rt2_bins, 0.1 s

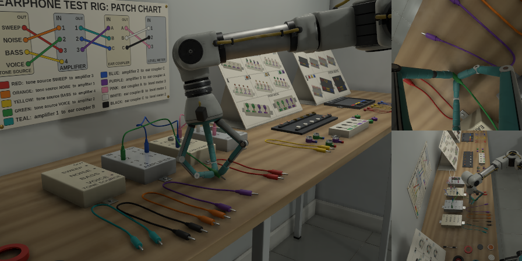R 551 -376 -14, -22 -4 -97, 96 14 -22, 11, tips 0 -16 165, 9 4 166, -9 4 166. Base. Camera 67 282 318, 62 -75 -25, -77 -64 0

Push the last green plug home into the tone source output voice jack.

0 131 131 139 128 123 126 254 128 128 128 128 128 128 128 128 128 128 128 128
